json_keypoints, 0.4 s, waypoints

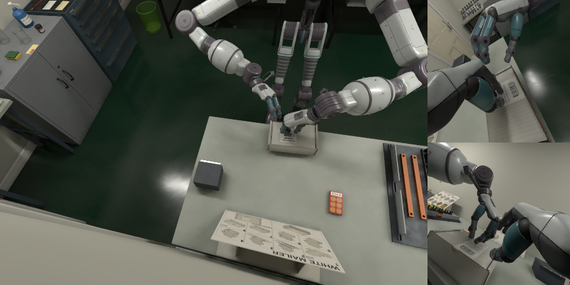R 634 -106 149, 61 44 -65, 62 24 75, 58, tips 22 19 153, 30 97 155, 6 97 154. L 679 -11 103, -1 11 -99, -15 98 11, 9, tips 22 -44 153, 30 -74 155, 6 -73 155. Base. Camera 1292 -139 1094, -43 -21 -88, -23 97 -12
{"right": {"points": [560.7, -159.0, 227.1, 610.5, -115.7, 119.6, 658.5, -96.7, 177.5], "thumb": [21.5, 19.0, 153.4], "index": [29.6, 97.0, 154.8], "middle": [6.1, 96.8, 154.5]}, "left": {"points": [679.9, -23.9, 222.6, 676.6, 3.3, 104.9, 680.9, -25.5, 101.8], "thumb": [21.6, -43.5, 152.9], "index": [29.7, -73.5, 155.2], "middle": [5.8, -72.9, 154.8]}, "base": [0.0, 0.0, 0.000]}

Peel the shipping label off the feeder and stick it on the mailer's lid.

{"right": {"points": [606.6, -223.5, 255.3, 638.7, -185.0, 139.2, 682.0, -143.9, 192.4], "thumb": [21.4, 17.9, 153.3], "index": [29.6, 97.7, 154.8], "middle": [6.2, 97.5, 154.4]}, "left": {"points": [676.6, -24.6, 204.0, 672.8, 2.2, 86.2, 676.9, -25.9, 83.2], "thumb": [21.7, -44.2, 153.0], "index": [29.7, -72.8, 155.0], "middle": [6.1, -73.1, 155.2]}, "base": [0.1, -0.1, 0.000]}
